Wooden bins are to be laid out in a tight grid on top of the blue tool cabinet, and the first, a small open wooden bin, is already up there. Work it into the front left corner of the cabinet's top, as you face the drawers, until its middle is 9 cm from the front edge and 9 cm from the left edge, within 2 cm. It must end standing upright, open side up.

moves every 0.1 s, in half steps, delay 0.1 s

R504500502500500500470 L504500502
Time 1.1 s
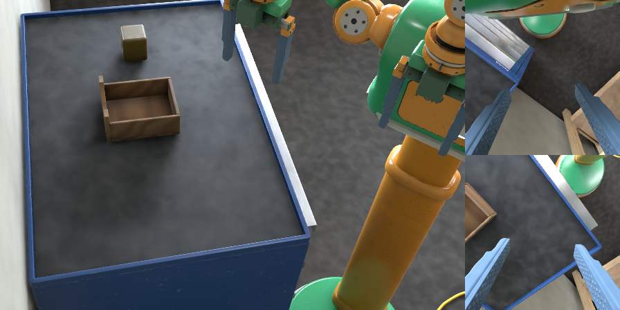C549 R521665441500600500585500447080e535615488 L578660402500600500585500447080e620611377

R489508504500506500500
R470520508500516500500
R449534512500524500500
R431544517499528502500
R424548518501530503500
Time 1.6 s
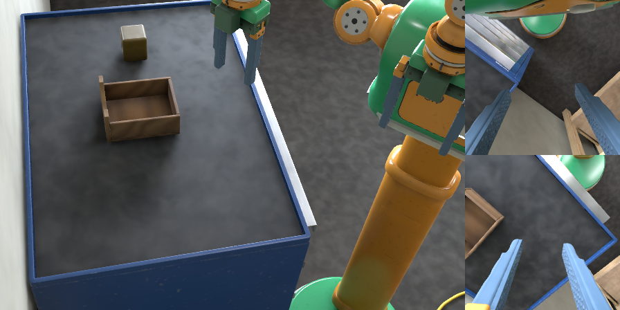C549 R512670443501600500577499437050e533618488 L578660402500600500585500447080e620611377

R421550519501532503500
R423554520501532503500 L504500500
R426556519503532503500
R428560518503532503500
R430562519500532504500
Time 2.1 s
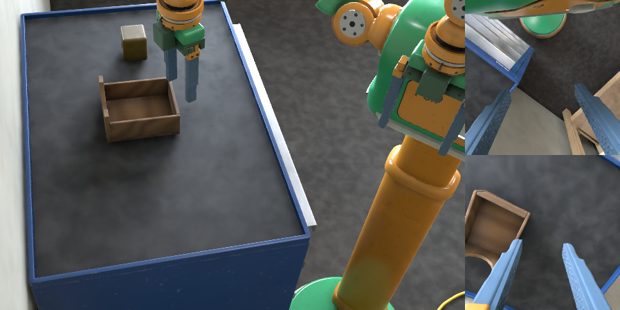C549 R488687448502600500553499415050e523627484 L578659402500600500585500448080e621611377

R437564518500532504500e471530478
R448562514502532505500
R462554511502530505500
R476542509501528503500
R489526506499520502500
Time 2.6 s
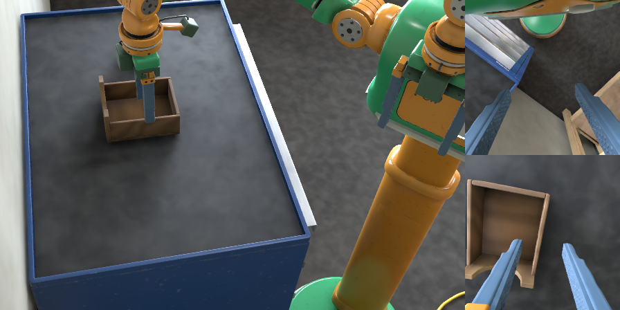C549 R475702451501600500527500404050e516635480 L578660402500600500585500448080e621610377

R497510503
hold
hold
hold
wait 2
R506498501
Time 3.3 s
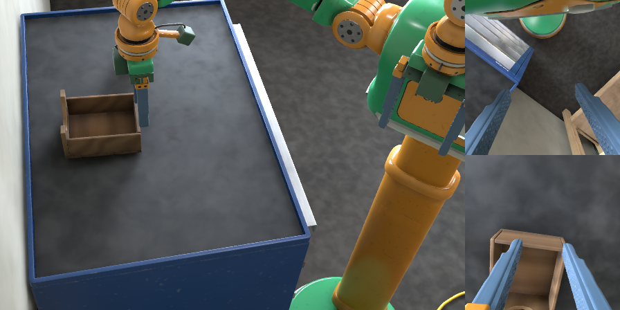C549 R474704451500600500523500403050e516636480 L578660402500600500585500448080e621611377

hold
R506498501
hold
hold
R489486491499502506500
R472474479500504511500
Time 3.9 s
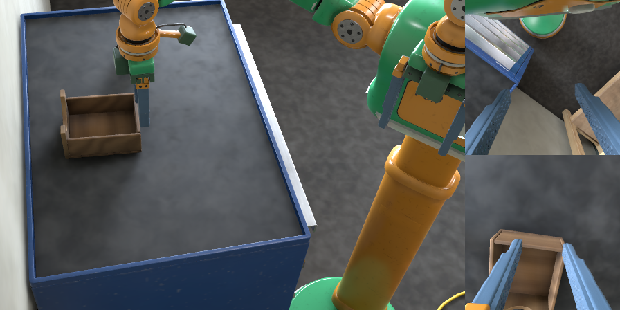C549 R474703450500600500523500403050e516636479 L578660402500600500585500448080e621611377

R453476468499504513500
R439490459497504516500
R441522460496504518500
R451548471496504518500
R469552486497504516500
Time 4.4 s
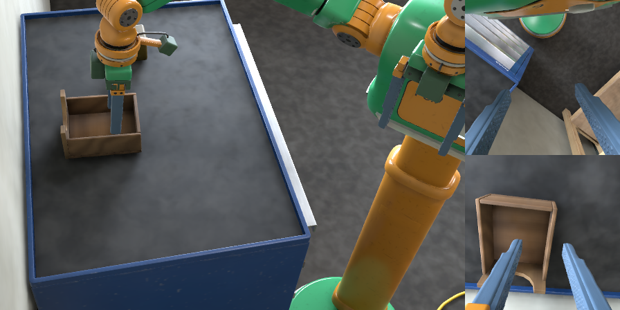C549 R461703440487599498520501402050e512636466 L578660402500600500585500448080e621610377

R485542495496502514500
R493532501496500509500
R498524504
R499516502
R501510498
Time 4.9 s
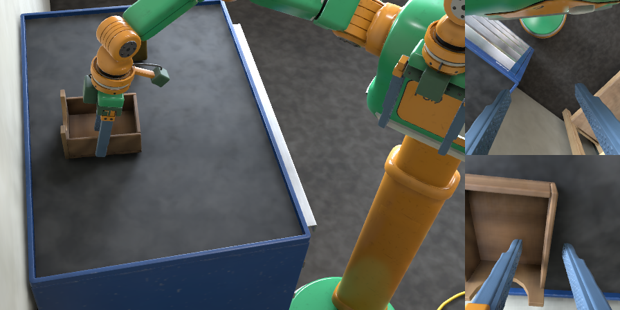C549 R456714439480598497518500402050e511640466 L578659403500600500585500447080e621610377

R503504499
hold
hold
R505498502500500500460
R504498502500500500460
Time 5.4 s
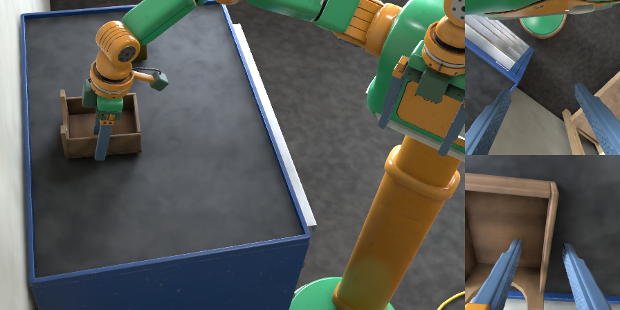C549 R456715439480598496519500402050e511640465 L578660402500600500585500448080e621610377

R504498502499500502460
R504498500499500502475
hold
hold
R504496502
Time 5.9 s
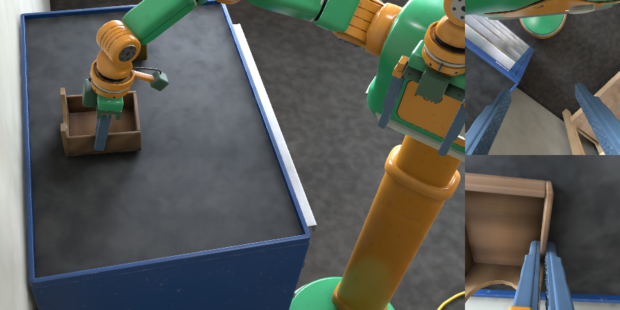C549 R456715439479598496519500402005e511640466 L578660402500600500585500448080e621610377

R504486500502500501500
R506474501
R506466501
R506466501
R505478502
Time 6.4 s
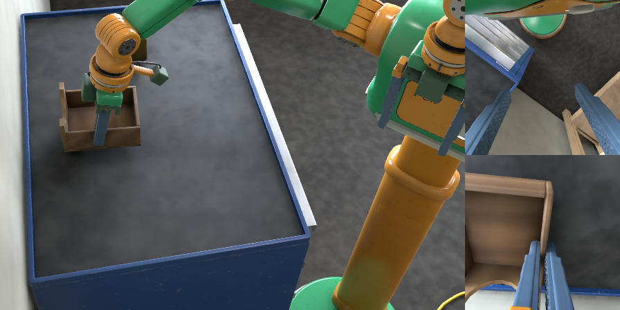C549 R456710438479598496518500402005e511638467 L578660402500600500585500448080e621610377

hold
hold
hold
R526496486
R553496471500498500500e508480512
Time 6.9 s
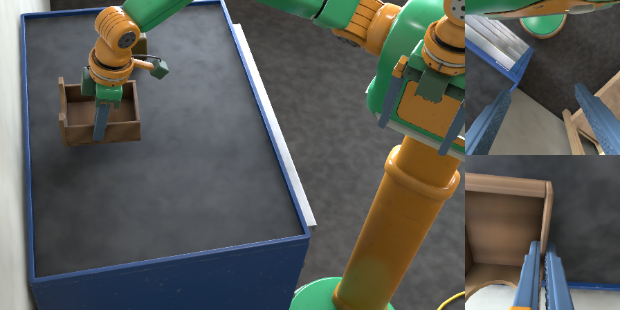C549 R456708438479598497518501402005e512637468 L577660402500600500585500448080e621610377

R578496459e511472514
R596496449498498499500e513470510
R602496445499496497500e511470496
R601498447e509470484
R599498446497496497500e509470475
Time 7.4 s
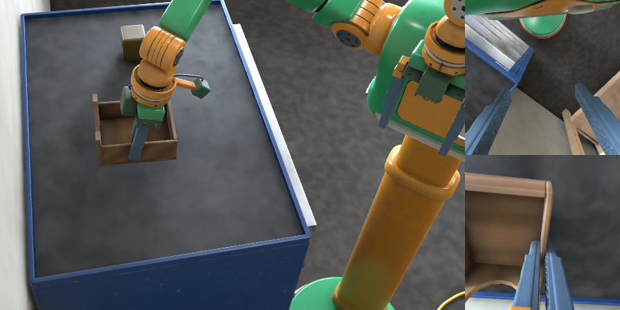C549 R478707426478598497520501402005e515628468 L578659402500600500585500448080e621611377

R600496444
R601496447
R601498447499498497500
R602498445499496497500e505488445
R598500448e497506448
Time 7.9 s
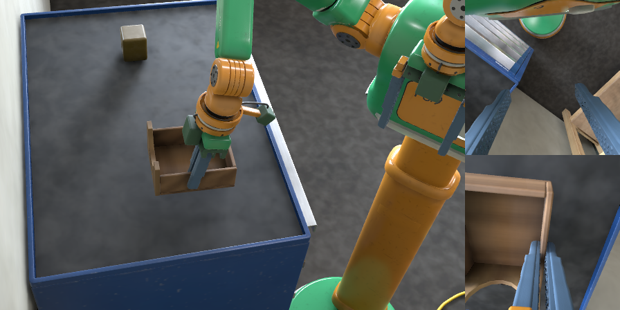C549 R504707412478597496522501402005e518620454 L578660402500600500585499447080e620611377

R586506456e494518451
R571516464497498497500e495520454
R548524476e494522464
R530528487499498497500e489532475
R515524496e488530488
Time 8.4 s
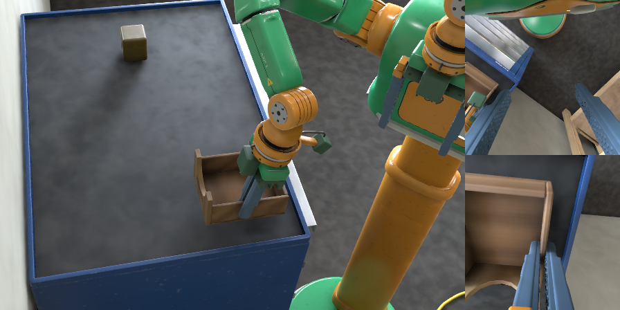C549 R522711402479598495524500403005e517625443 L578660402500600500585500448080e620610377

R507516499e493518492
R504508500
hold
hold
hold
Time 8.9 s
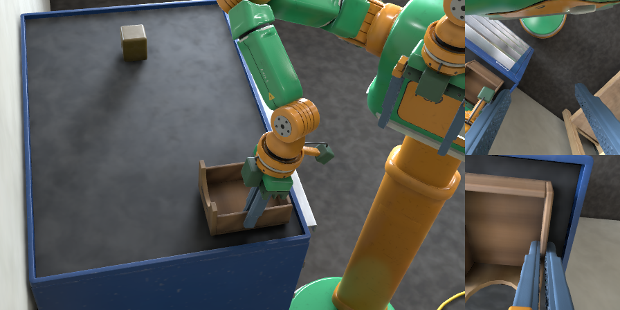C549 R523715401480598495524500403005e516628442 L578660402500600500585500448080e620610377

R503500503500500500540
R503500503500500500540
R502498501502500501530
hold
hold
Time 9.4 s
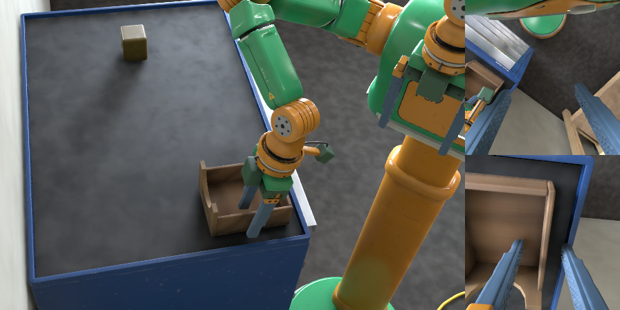C549 R523715401480598495524500403050e516628442 L578660402500600500585500448080e620610377

hold
R504498502
R505482502
R510462502
R514440502
R516426503
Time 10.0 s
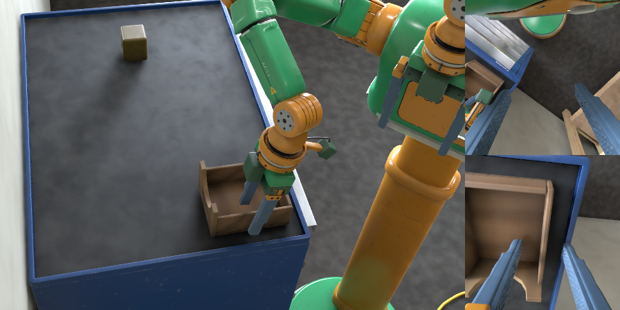C549 R524709402480598495524500403050e517624445 L578660402500600500585500448080e620610377

R516422503
R514424502500500500500
R513434501
R511448500
R508472501
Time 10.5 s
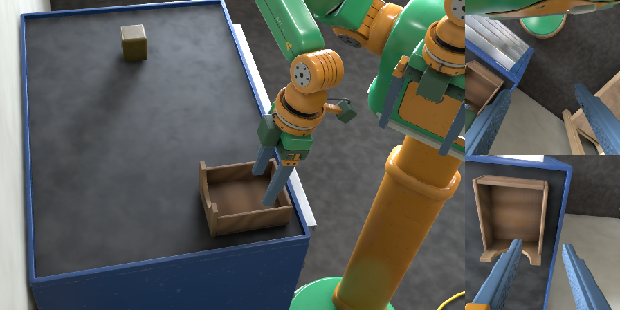C549 R527689402480598495524500403050e521617451 L578660402500600500585500448080e620610377

hold
hold
hold
hold
hold
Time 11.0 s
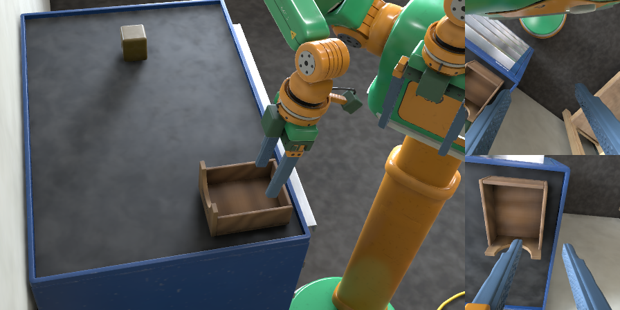C549 R528687402480598495524500403050e521616451 L578660402500600500585500448080e620610377

hold
hold
hold
hold
hold
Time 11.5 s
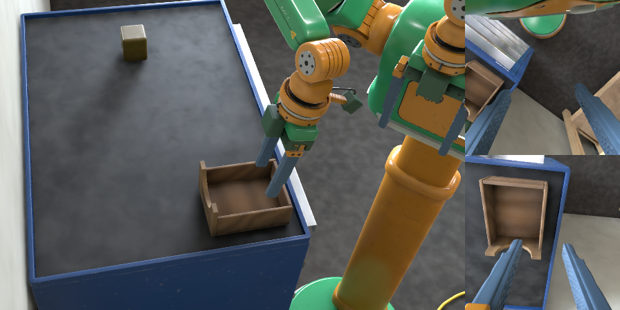C549 R528687402480598495524500403050e521616451 L578660402500600500585500448080e620610377

done
